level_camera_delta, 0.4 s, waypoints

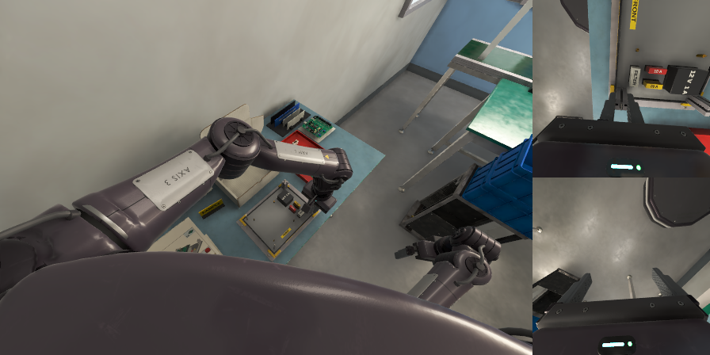R 504 691 110, 0 100 0, -99 0 17, 110. L 180 693 295, 0 100 0, -68 0 73, 19. Base. Head 10 58. Camera 739, 0 85 53, 100 0 0

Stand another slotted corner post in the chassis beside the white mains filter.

R500500500 L500500500500500500511 B500500500 E500500
